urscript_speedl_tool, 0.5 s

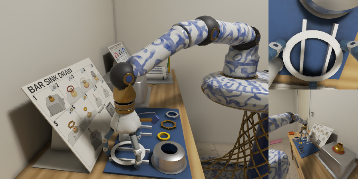R -35 379 445, 0 100 -1, -52 -1 -86, 108, tips 0 -63 147, 53 30 146, -53 30 146. Base. Camera 1202, -1 35 94, 100 4 0

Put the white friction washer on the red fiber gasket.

speedl(in_tool([0.001, 0.001, -0.135, 0.01, -0.01, -0.17]), a=5)
rq_move(90)
set_thumb([0.000, 0.002, 0.000])
set_index([-0.002, 0.000, 0.000])
set_middle([0.000, 0.000, 0.000])
set_base([0.000, 0.000, 0.000])
